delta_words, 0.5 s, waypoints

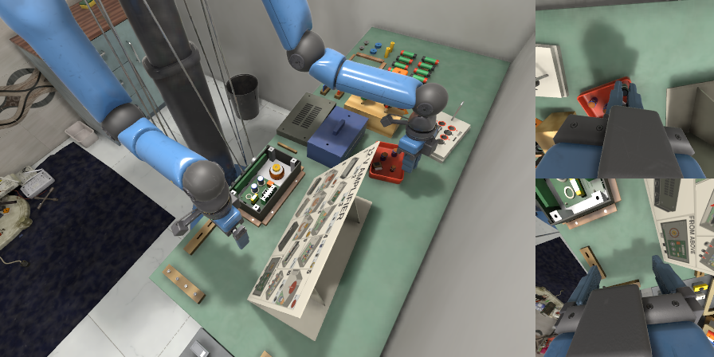R -156 638 274, 0 100 0, 72 0 -69, 94. L 348 692 473, 9 99 -13, -77 -1 -64, 12. Base. Camera 780, -8 83 55, 100 9 0

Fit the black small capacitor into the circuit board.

R up 1 L left 176 up 51 away 39 tipnear 4 cw 27 tipright 1 close 12 B500500500
